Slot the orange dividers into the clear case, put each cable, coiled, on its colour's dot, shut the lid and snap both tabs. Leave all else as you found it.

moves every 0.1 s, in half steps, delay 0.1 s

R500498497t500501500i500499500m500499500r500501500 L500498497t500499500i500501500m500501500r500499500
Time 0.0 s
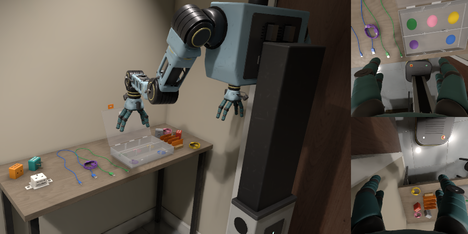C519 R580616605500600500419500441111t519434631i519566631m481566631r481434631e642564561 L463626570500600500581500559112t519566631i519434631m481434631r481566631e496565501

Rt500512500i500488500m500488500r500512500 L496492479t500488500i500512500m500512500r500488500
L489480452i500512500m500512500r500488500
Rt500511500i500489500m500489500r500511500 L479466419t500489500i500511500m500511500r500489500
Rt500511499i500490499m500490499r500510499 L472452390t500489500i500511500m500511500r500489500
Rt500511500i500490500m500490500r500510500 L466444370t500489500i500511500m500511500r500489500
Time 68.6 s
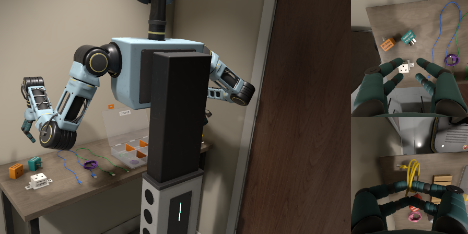C519 R544651644500600501426501433002t519490606i519508605m481505610r481495610e586580582 L369634537500600500578500563026t519521631i519479631m481479631r481521631e413605480

hold
hold
hold
hold
hold
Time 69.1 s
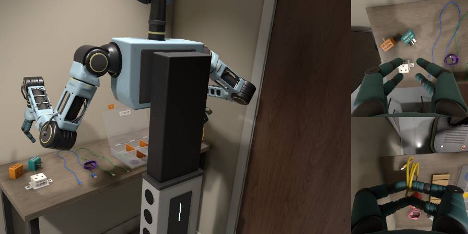C519 R544650645500600500426500433002t519490606i519508605m481505610r481495610e586580582 L369634537500600500578500563026t519521631i519479631m481479631r481521631e413605480

hold
hold
R499466497
R497432498
R481402492
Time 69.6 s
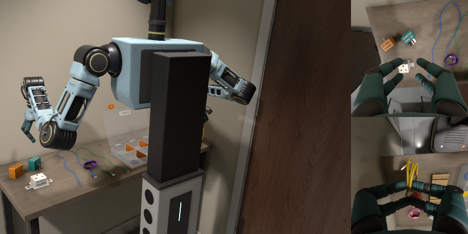C519 R544648645500600500426500433002t519490606i519508605m481505610r481495610e586580582 L369634537500600500578500563026t519521631i519479631m481479631r481521631e413605480

R458394487
R422408477498498499500
R388430470
R365454464498496499500
R356468461499496502500e460496594
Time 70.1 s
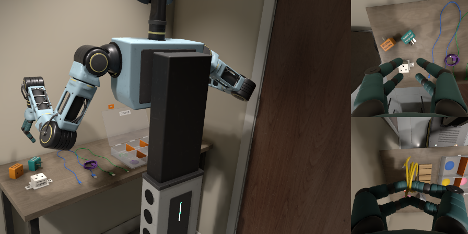C519 R531629641500600501426501432002t519490606i519508605m481505610r481495610e586577587 L369634537500600500578500563026t519521631i519479631m481479631r481521631e413605480

R363480461e449502593
R371488463499498502500e436516583
R382498465499498502500e425534568
R383502467e413548553
R385508468501496503500e409546548
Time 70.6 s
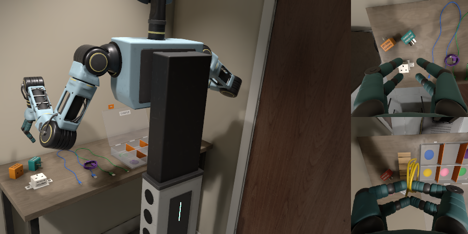C519 R503627634501600500428501431002t519490606i519508605m481505610r481495610e575579605 L369634537500600500578500563026t519521631i519479631m481479631r481521631e413605480

R385508468e403544542
R394510471501496503500e410530539
R407508475e418524530
R440506482499498502500
R471502490
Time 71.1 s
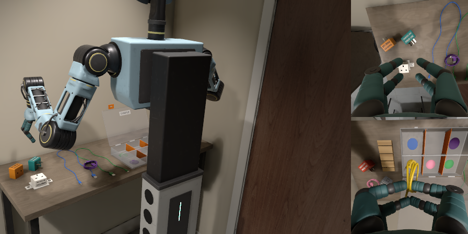C519 R481629628501600500429501430002t519490606i519508605m481505610r481495610e557587613 L369634537500600500578500563026t519521631i519479631m481479631r481521631e413605480

hold
hold
hold
hold
hold
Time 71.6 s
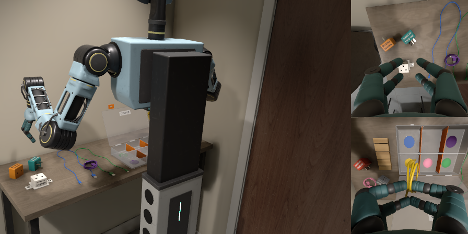C519 R479629628500600500429500429002t519490606i519508605m481505610r481495610e553588614 L369634537500600500578500563026t519521631i519479631m481479631r481521631e413605480

hold
hold
R501498498
hold
hold
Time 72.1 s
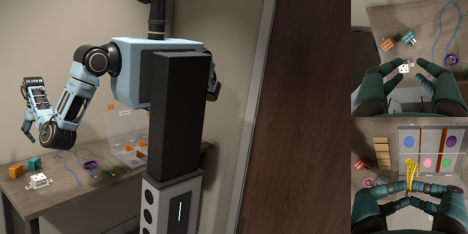C519 R479629628500600500429500429002t519490606i519508605m481505610r481495610e553588614 L369634537500600500578500563026t519521631i519479631m481479631r481521631e413605480

hold
hold
hold
R501504498
R500526500
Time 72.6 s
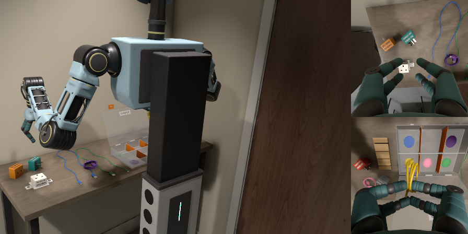C519 R479629628500600500429500429002t519490606i519508605m481505610r481495610e553588614 L369634537500600500578500563026t519521631i519479631m481479631r481521631e413605480

R499554502
R499574502
R497584501
R497580498
R496574495
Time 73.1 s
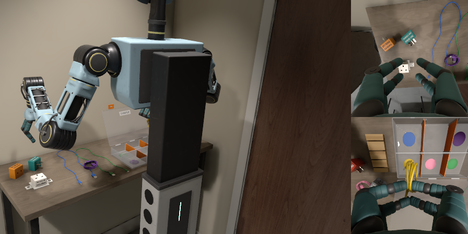C519 R478643628500600500429500429002t519490606i519508606m481505610r481495610e553591612 L369634537500600500578500563026t519521631i519479631m481479631r481521631e413605480

R494566491
R492562490
R494560491
R495556492
R501554496
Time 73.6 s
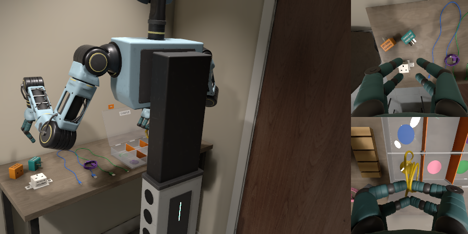C519 R477657627500600500429500429002t519490606i519508605m481505610r481495610e551594609 L369634537500600500578500563026t519521631i519479631m481479631r481521631e413605480

R504550501
R511546509
R518540516
R525534521
R526528522t500504498
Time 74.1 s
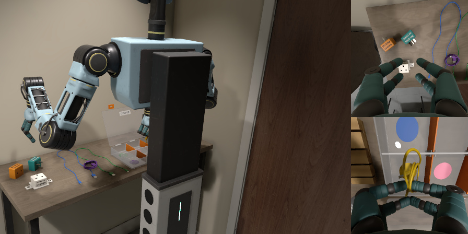C519 R479666629500600500429500429002t519490606i519508605m481505610r481495610e551595607 L369634537500600500578500563026t519521631i519479631m481479631r481521631e413605480

R521518516t500501499i500498498m500493492r500507493
Rt500495502i500505502m500505497r500494498
Rt500491503i500511504m500514499r500486500
Rt500491503i500512504m500514500r500486500
hold
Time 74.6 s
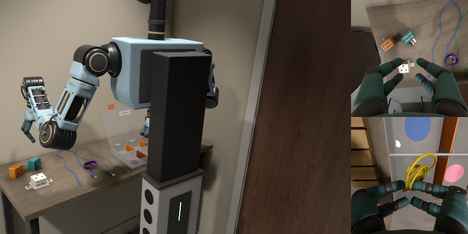C519 R481669631500600500429500429014t519484608i519514608m481513609r481488609e552595608 L369634537500600500578500563026t519521631i519479631m481479631r481521631e413605480

Ri500504500m500505500
Ri500501500
Rr500499500
hold
hold
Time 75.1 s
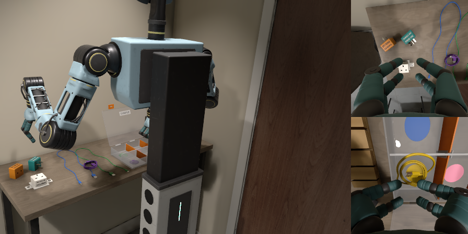C519 R481669631500600500429500429024t519480609i519520609m481520609r481480609e552595608 L369634537500600500578500563026t519521631i519479631m481479631r481521631e413605480

hold
hold
hold
hold
hold
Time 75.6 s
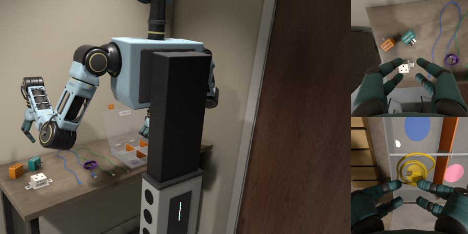C519 R481669631500600500429500429024t519480609i519520609m481520609r481480609e552595608 L369634537500600500578500563026t519521631i519479631m481479631r481521631e413605480

hold
R504476493t500505500i500495500m500495500r500505500
R509458482
R524456460t500505500i500495500m500495500r500505500
R537474443t500505500i500495500m500495500r500505500
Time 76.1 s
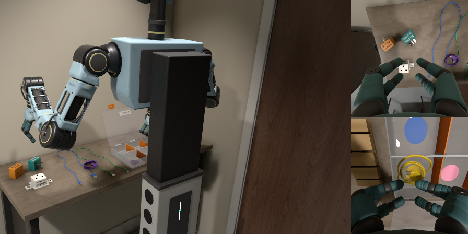C519 R482664629500600500429500429015t519484609i519516609m481516609r481485609e555593608 L369634537500600500578500563026t519521631i519479631m481479631r481521631e413605480

R543494435t500505500i500495500m500495500r500505500
R539508440t500505500i500495500m500495500r500505500
R525522462t500505500i500495500m500495500r500505500
R511530483t500505500i500495500m500495500r500505500
R492526505t500505500i500495500m500495500r500505500
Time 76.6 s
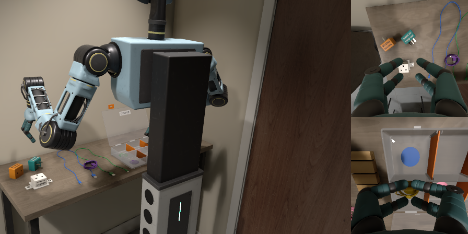C519 R489665619500600500429500429002t519491610i519510609m481510609r481491609e562591605 L369634537500600500578500563026t519521631i519479631m481479631r481521631e413605480

R482516517i500495500m500495500r500504500
R475510524t500502498i500497498m500497498r500503498
R476510522t500504497i500495497m500495497r500505497
R479514522t500507495i500491493m500491493r500509493
R482512517t500508493i500488490m500488490r500512490
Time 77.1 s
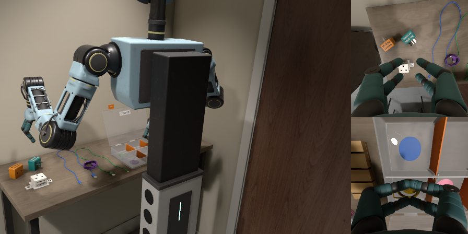C519 R485668622500600500429500429000t519495609i519506609m481506609r481494609e558594605 L369634537500600500578500563026t519521631i519479631m481479631r481521631e413605480

R487492516502500501500t500508494m500489491r500511491
R491464513t500507494i500489491
R498440525t500502497i500494495m500495495r500505495
R503430535t500493500i500504499m500505499r500495499
R508430546t500487500i500511500m500512500r500488500
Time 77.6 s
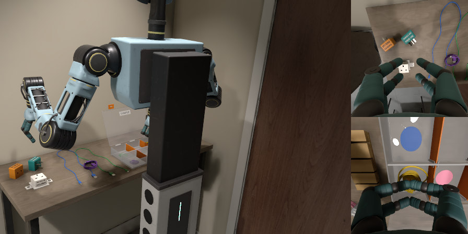C519 R483662628500600501429500429000t519494608i519506608m481506608r481494608e556592608 L369634537500600500578500563026t519521631i519479631m481479631r481521631e413605480

R506438545t500488501i500512501m500512501r500488501
R506458530
hold
R502492504
hold
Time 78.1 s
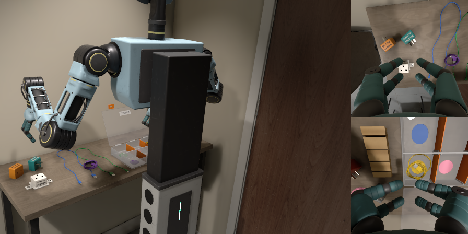C519 R484654634500600500429500429020t519482609i519518609m481518609r481482609e557589611 L369634537500600500578500563026t519521631i519479631m481479631r481521631e413605480

hold
hold
R521488519t500495500i500506500m500505500r500494500
R544476538e530476505
R570460565
R584450584i500502500r500498500
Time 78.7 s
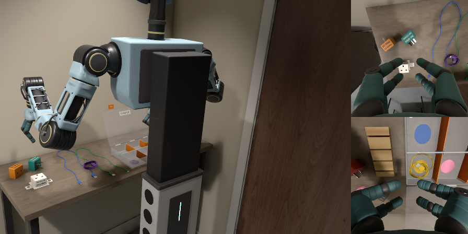C519 R488652638500600500429500429029t519478609i519523609m481522609r481477609e561586612 L369634537500600500578500563026t519521631i519479631m481479631r481521631e413605480

R583448602500498500500m500501500
R571452618500494500500
R548464632500492500500
R525472641500490500500
R510480645501488498500
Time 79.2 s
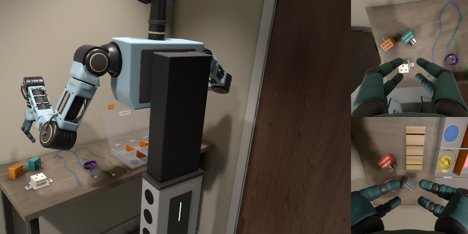C519 R502643658499600500431499428030t519477609i519524609m481523609r481476609e565578616 L369634537500600500578500563026t519521631i519479631m481479631r481521631e413605480

R502484640503488499500
R499488619503490499500
R499490593503492499500
R499492557
hold
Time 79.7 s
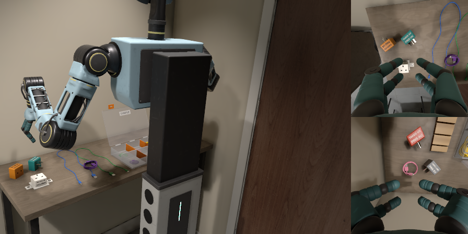C519 R503640687499600499437498423030t519477609i519524609m481523609r481476609e547577625 L369634537500600500578500563026t519521631i519479631m481479631r481521631e413605480

hold
hold
hold
hold
R499504497 L501504498
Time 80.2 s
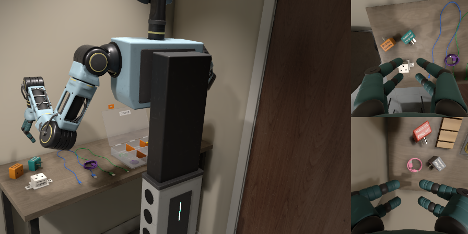C519 R503639689500600500437500422030t519477609i519524609m481523609r481476609e546577626 L369634537500600500578500563026t519521631i519479631m481479631r481521631e413605480

R499516497e497518501 L501516498e499516502
R499534497e497536501 L501534498e499534502
R501552498e496552499 L499552497e499550502
R501562498e496558499 L499564497e502556501
R501560498e496558499 L499562497e502556501
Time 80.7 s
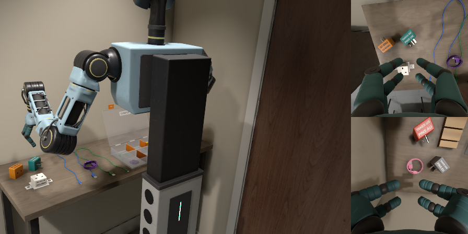C519 R503647689499600500437500422030t519477609i519524609m481523609r481476609e545584625 L369641537500600500578500563026t519521631i519479631m481479631r481521631e413612480

R501556498e497556501 L501558498e500554500
R501550498e497554501 L501550498e497554501
R501538498e501550503 L501540498e495552504
R501522498
hold
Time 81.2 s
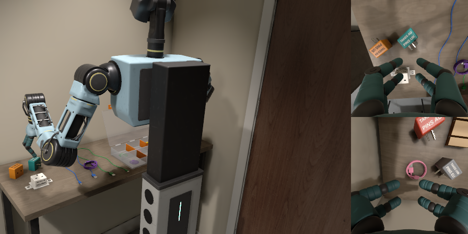C519 R503657689499600500437500422030t519477609i519524609m481523609r481476609e545593625 L369651537500600500578500563026t519521631i519479631m481479631r481521631e413621480

hold
hold
hold
R497524498500496500500
R494550498
R492570497501494498500
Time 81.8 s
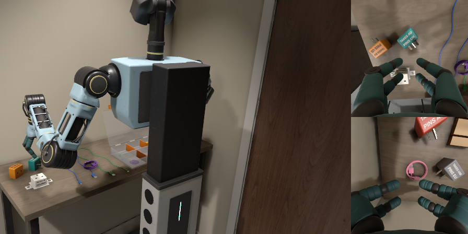C519 R502661689499600500438500421030t519477609i519524609m481523609r481476609e544596625 L369652537500600500578500563026t519521631i519479631m481479631r481521631e413623480

R491572499501494498500
R494562498
R497550498
R499540497
R501536498
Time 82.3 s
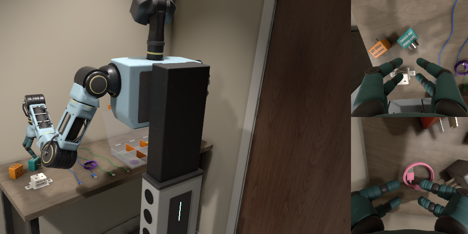C519 R501673689500600500440500420030t519477609i519524609m481523609r481476609e539599625 L369652537500600500578500563026t519521631i519479631m481479631r481521631e413623480

R501536498
R501532498
R501522498
hold
hold
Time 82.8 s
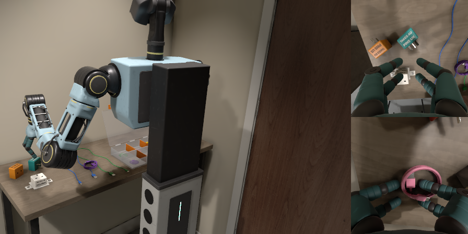C519 R501679689500600500440500420030t519477609i519524609m481523609r481477609e535600624 L369652537500600500578500563026t519521631i519479631m481479631r481521631e413623480

Rt500505500i500495500m500495500r500505500 L501500498
hold
Rt500505500i500495500m500495500r500505500
R502502497t500505500i500495500m500495500r500505500
Rt500505500i500495500m500495500r500505500
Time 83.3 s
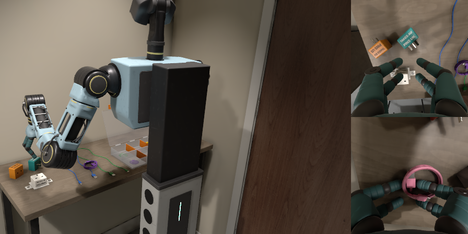C519 R501679689500600500441500420019t519483609i519518609m481518609r481482609e534600624 L369652537500600500578500563026t519521631i519479631m481479631r481521631e413623480

Rt500505500i500495500m500495500r500505500
Rt500505500i500500501m500495500r500505500
Rt500505500m500495500r500505500
Rt500499500m500495500r500505500
Ri500501500m500495500r500505500
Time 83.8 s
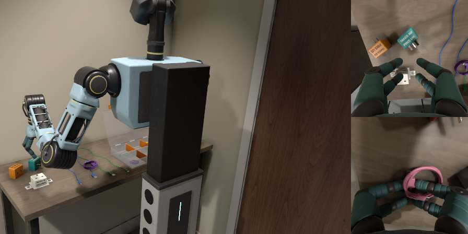C519 R501679689500600500441500420012t519488609i519516609m481512609r481489609e534600624 L369652537500600500578500563026t519521631i519479631m481479631r481521631e413623480

Rm500495500r500505500
Rm500495500r500505500
Rm500495500r500505500
Rm500495500r500505500
Rm500495500r500505500
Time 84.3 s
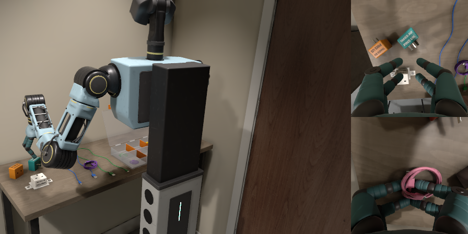C519 R501679689500600500441500420014t519486609i519516609m481507609r481494609e535600624 L369652537500600500578500563026t519521631i519479631m481479631r481521631e413623480

R501502498m500495500r500505500
Rm500494499
hold
Rm500497498r500502498
Rt500503498i500495498m500494495r500507495
